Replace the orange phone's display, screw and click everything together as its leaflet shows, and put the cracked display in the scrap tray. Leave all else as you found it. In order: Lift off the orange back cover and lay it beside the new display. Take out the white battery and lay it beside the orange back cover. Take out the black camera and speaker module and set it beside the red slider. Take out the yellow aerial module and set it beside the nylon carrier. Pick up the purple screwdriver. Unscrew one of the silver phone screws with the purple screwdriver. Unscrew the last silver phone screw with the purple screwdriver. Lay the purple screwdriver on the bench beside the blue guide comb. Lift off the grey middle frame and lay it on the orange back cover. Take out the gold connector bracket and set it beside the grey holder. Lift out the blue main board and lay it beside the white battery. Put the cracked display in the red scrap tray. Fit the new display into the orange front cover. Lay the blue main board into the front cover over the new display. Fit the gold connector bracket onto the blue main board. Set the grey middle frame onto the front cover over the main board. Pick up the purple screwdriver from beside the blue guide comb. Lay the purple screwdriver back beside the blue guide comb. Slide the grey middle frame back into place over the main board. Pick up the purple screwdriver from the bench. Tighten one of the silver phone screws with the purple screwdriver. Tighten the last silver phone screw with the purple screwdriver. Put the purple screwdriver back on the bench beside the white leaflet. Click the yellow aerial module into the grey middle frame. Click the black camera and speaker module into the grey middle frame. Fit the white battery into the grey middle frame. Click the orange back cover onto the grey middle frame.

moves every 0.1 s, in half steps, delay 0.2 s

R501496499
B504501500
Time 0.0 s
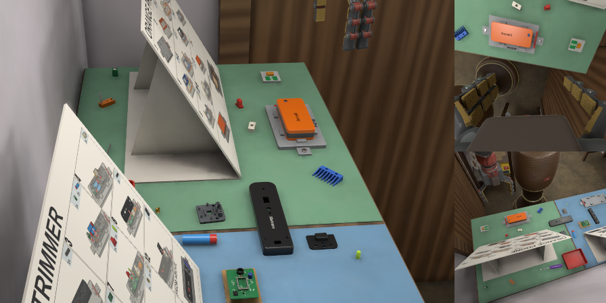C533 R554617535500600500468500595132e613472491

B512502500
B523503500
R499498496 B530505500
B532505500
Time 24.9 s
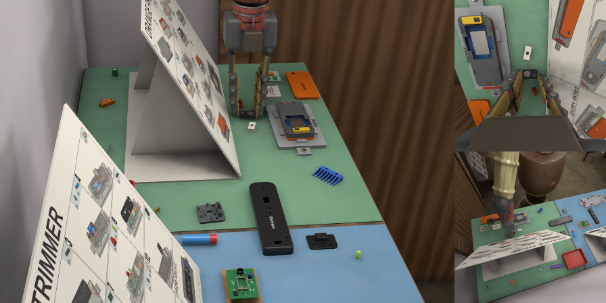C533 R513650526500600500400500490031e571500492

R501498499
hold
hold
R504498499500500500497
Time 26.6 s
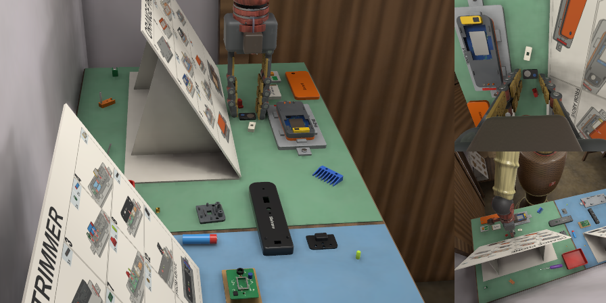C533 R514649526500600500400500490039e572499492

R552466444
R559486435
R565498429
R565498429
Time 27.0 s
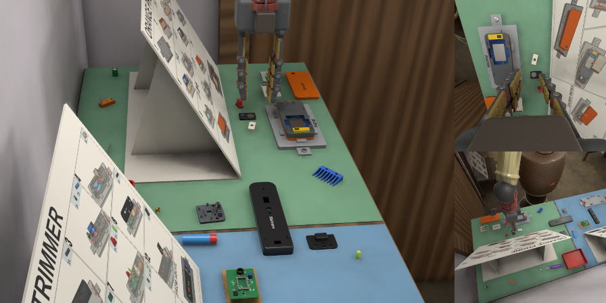C533 R521638518499600500400499490036e580487484

R568496426
R564496430
R542502457
R517506483
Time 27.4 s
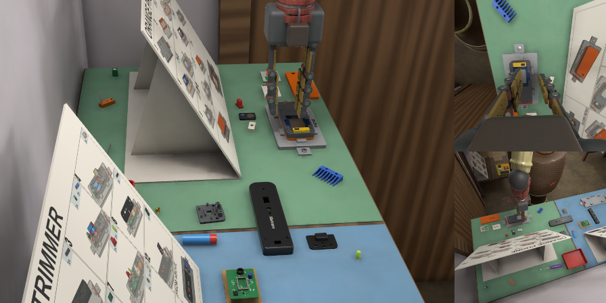C533 R534638504500600500400500490036e587481477

hold
hold
hold
R503496497
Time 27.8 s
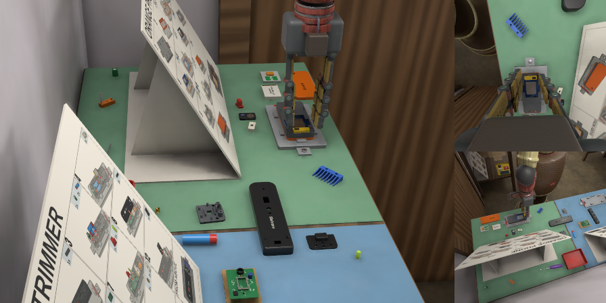C533 R537639500500600500400500490036e587481476

hold
hold
R501506501
R501514501500498500500
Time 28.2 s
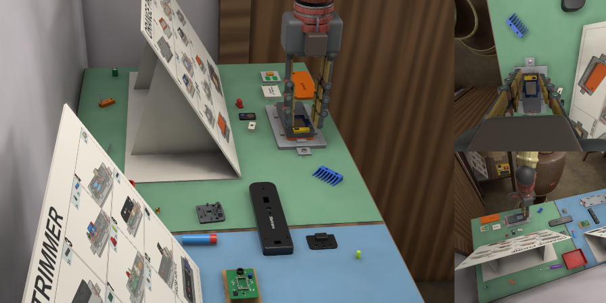C533 R537639500500600500400500490036e587481476

R503518500
R501516499
R504510499
R504506499
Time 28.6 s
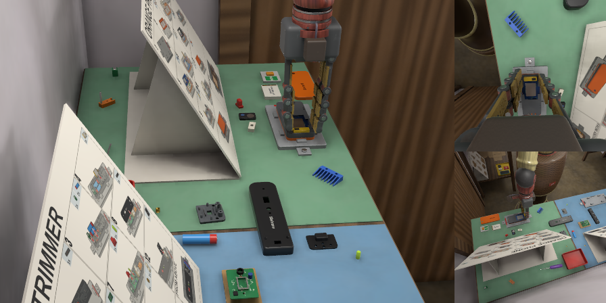C533 R537643500500600500401500489036e585484477

hold
hold
hold
R501498499500500500486
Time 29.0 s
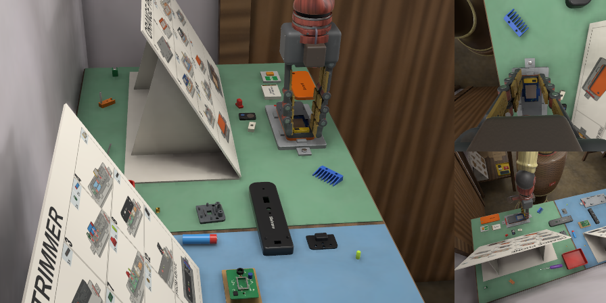C533 R537644500500600500401500489036e584484478

hold
hold
Re487496501
hold
hold
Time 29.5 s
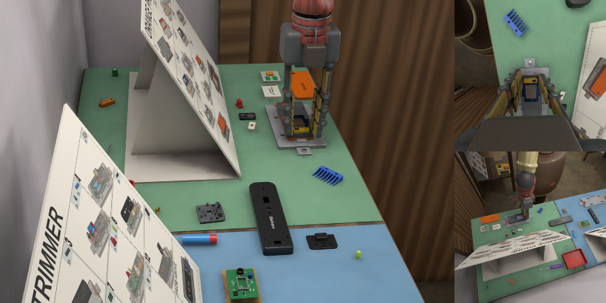C533 R537644500500600500401500489035e584484478

hold
hold
hold
hold
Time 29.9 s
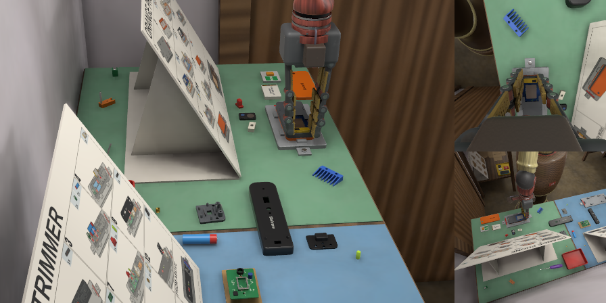C533 R537644500500600500401500490029e583484478

hold
R501500499501500501490
hold
hold
hold
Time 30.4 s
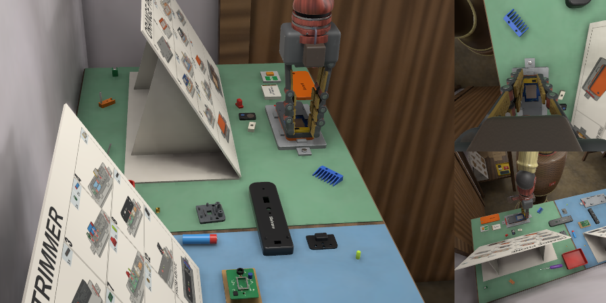C533 R537644500500600501401500490029e583484477

hold
hold
hold
R503490500
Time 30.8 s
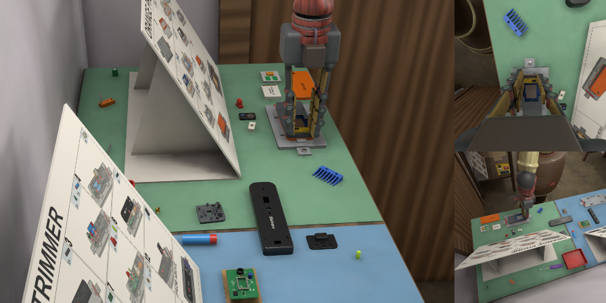C533 R537644500500600501401500490028e583484477

R503482500
R504474499
R504472499
R503478497
hold
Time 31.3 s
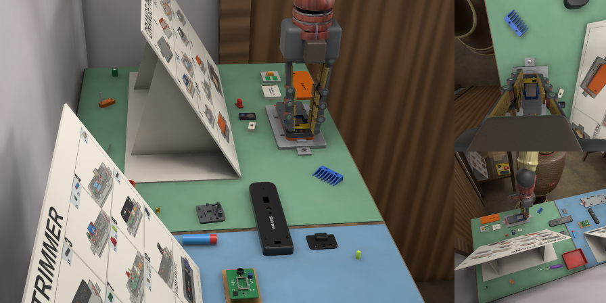C533 R537641500500600500401500489028e586481476

hold
hold
hold
R461494494
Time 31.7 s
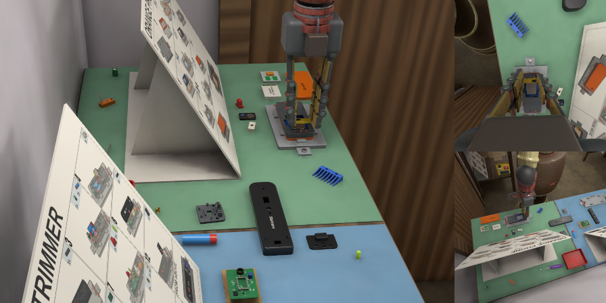C533 R537639500500600500401500489028e586481476

R420492489
R397498485
R411514486
R444536490
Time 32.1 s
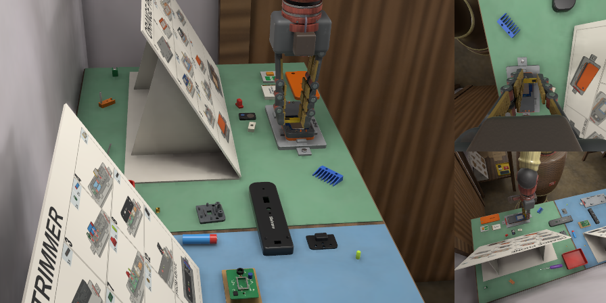C533 R527639499501600501401501490028e580484475

R482552495
R501546499
R506526500
R503510500
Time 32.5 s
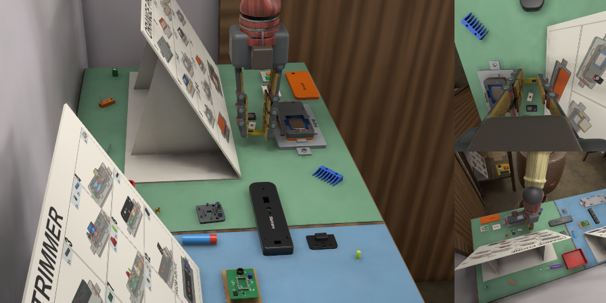C533 R516647497501600500401501489028e572492476

R501504499500500500510
R501502499500500500508
hold
hold
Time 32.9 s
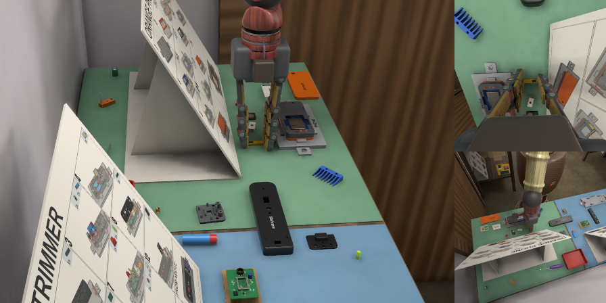C533 R516650497500600500401500489028e571493476

hold
hold
hold
hold
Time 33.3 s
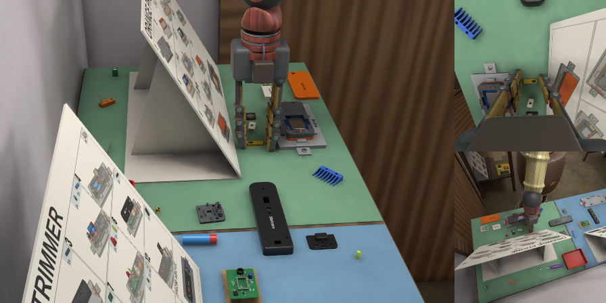C533 R516650497500600500401500489036e571494476

R501468499
R503440494500504500500
R508424473500518500500
R517436442500534500500
R512458414500558500500
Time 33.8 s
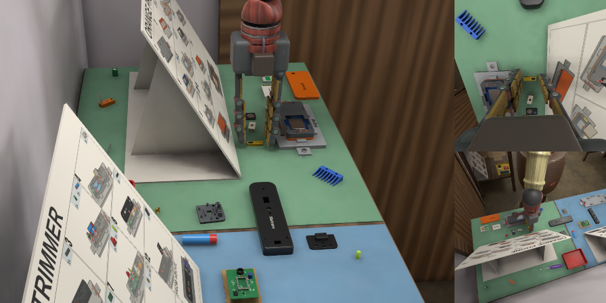C533 R516645497500600500400500490037e573490475

R508482395500576500500
R505496387499586499500
R502496387499588499500
R502494390499590499500
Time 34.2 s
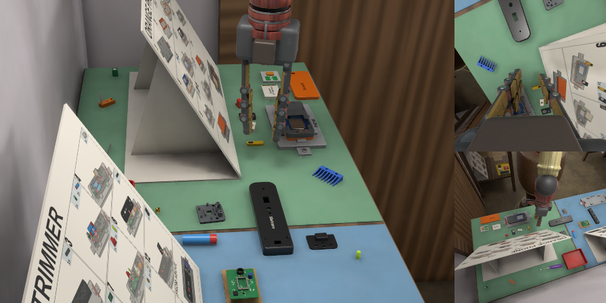C533 R518636479499600501406499534037e579482462

R498492394500590500500
R481494405499588501500
R462496420499588501500
R435498441497588500500
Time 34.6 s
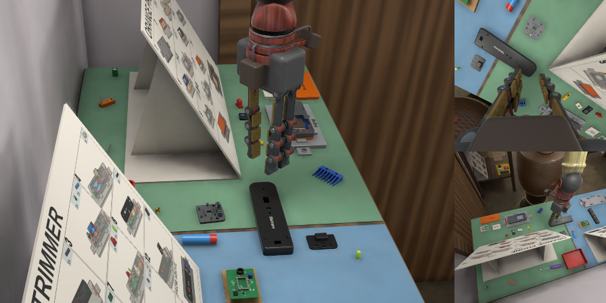C533 R517636457500600501444499583037e578481451

R410498459497588500500
R394498477499584501500
R389498485500582500500
R388498488500580500500
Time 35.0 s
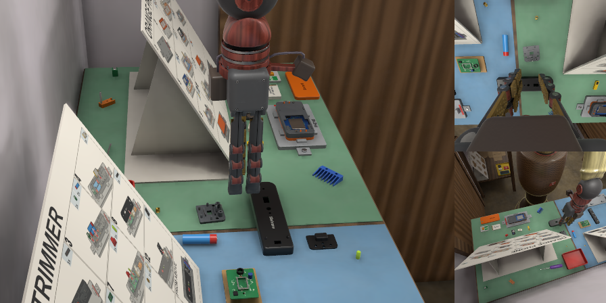C533 R503636446500600500502500600037e570488446

R388498488500580503500
R390498489500582503500
R391498494500582503491
R399500511501580501500
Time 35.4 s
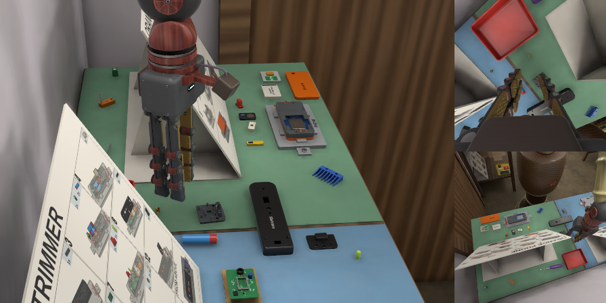C533 R480636443501600500556499583037e557499445

R412504532501576501500
R434506558501564501500
R455506577501552501500
R471506589501542501500
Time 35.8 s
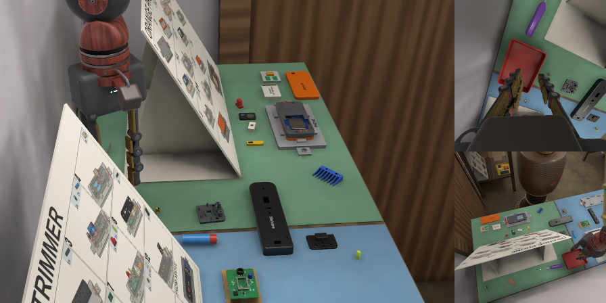C533 R459637447502600500591498541028e547513448

R480506592501538499500
R483506592501536499500
R484508585501534499500
R492510555
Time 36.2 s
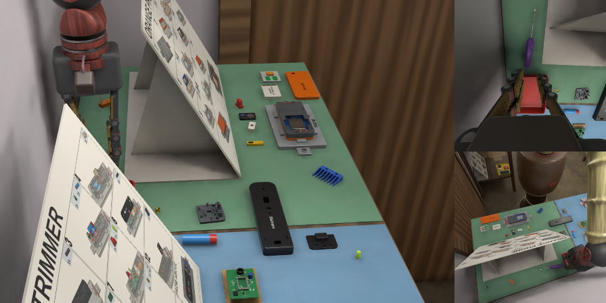C533 R453639465503600500599497512028e544520458

R500508520501508501500
R504504499
hold
hold
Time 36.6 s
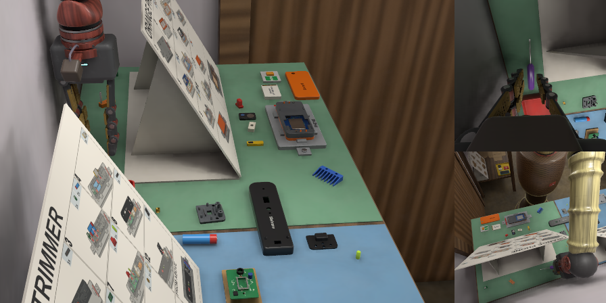C533 R451641474504600499600496499028e542524462

hold
hold
R501496499
R503504500501500496500
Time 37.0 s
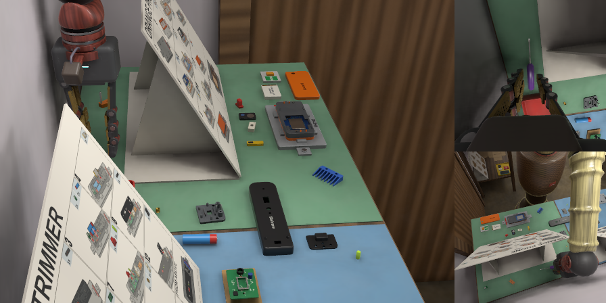C533 R451641474503600500600497499028e542524462

R506516500500500489500
R506528503500502486500
R504530501
R503524500
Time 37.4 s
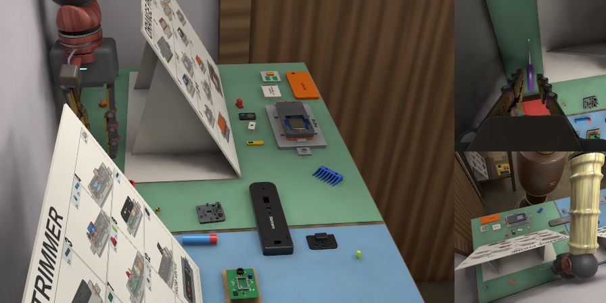C533 R452644475508600500600492499028e540530462

R503522497
R504516499
R504510499
R504504499
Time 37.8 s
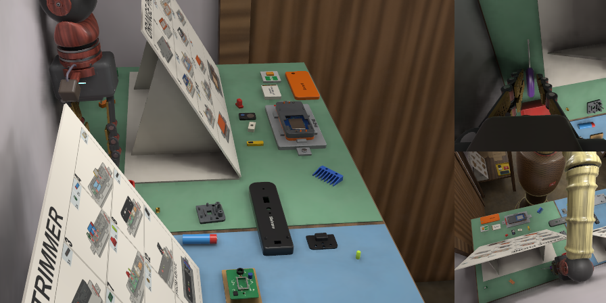C533 R451649475508600500600492499028e539532462

R504504499500500494500
hold
hold
R504500499
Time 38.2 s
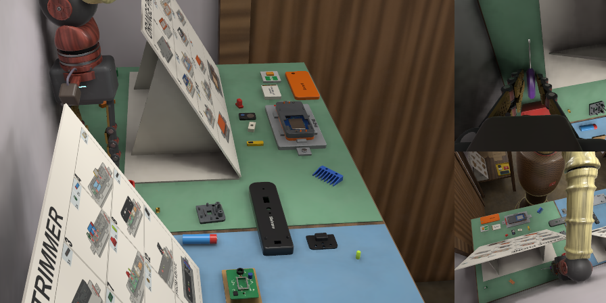C533 R451650475508600500600492499027e539533462

R504498499500500494485
R504496499
hold
hold
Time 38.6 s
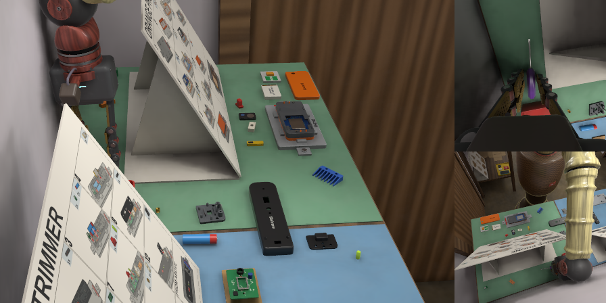C533 R451650475508600500600492499027e539533462

hold
R504496499
hold
hold
